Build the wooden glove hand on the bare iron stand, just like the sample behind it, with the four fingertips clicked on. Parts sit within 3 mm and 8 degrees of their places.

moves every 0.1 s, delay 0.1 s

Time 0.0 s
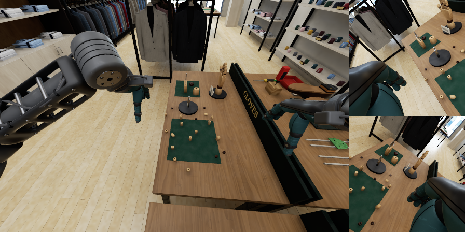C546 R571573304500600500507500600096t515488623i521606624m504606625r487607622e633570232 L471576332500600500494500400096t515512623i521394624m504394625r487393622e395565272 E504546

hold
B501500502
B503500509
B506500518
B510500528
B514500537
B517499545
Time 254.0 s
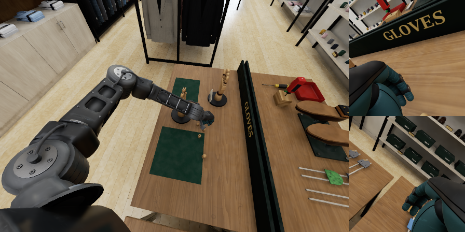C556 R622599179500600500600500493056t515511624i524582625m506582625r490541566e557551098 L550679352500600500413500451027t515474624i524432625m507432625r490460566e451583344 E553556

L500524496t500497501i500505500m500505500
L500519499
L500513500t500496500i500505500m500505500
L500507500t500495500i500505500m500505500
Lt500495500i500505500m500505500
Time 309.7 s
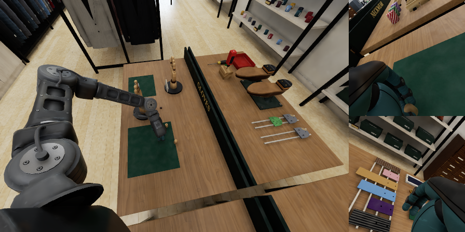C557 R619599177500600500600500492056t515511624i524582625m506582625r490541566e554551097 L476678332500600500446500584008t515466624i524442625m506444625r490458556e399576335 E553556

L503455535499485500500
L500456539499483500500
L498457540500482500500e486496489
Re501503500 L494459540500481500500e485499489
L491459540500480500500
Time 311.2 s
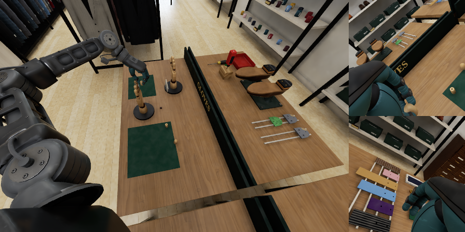C557 R619599177500600501600500492056t515511624i524582625m506582625r490541566e554551097 L453617385501600499400501507008t515466624i524442625m506444625r489457556e378570319 E553556

L480499508500495500500
L491506503
L498510500
L500509500500500501500
L500506500
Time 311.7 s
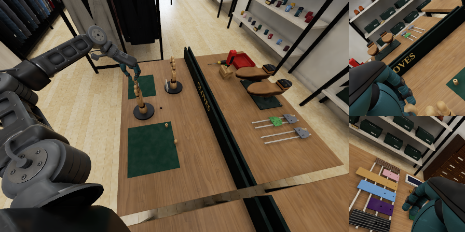C557 R620599177500600500600500492056t515511624i524582625m506582625r490541566e554551097 L444616390501600499400501499008t515466624i524442625m506444625r489457556e376571316 E553556

hold
hold
hold
L500507500
L500513500500499500500
L500516500
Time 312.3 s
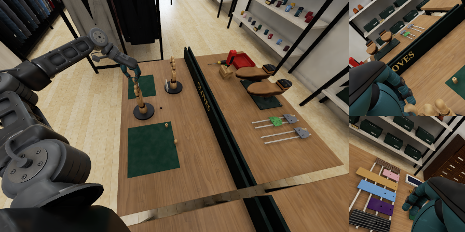C557 R619599177500600500600500492056t515511624i524582625m506582625r490541566e554551097 L444619390501600499400501499008t515466624i524442625m506444625r489457556e376571316 E553556

L500513500
L500507500
hold
hold
L500506498t500481493i497512496
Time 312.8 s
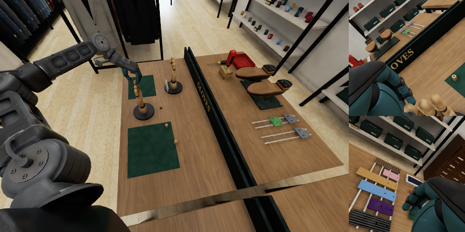C556 R619599177500600501600500492056t515511624i524582625m506582625r490541566e554551097 L444623390501600499400501498008t515466624i524442625m506444625r489457556e376571316 E553556

L500508497501500500500t500478492i497513495m500509496
L500509497t501478491
L499510497
L499510497m500510495
hold
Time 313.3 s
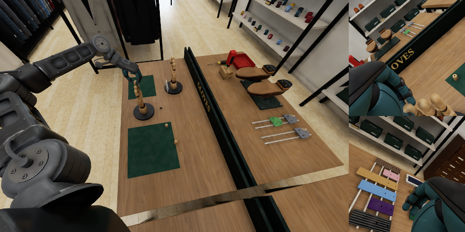C556 R619599177500600501600500492056t515511624i524582625m506582625r490541566e554551097 L445624390502600501400502498008t514466623i524443625m506444625r489457556e375571315 E553556

hold
L499510497
L499512497
L499513496t504478492i498511496m499511495
L499512496
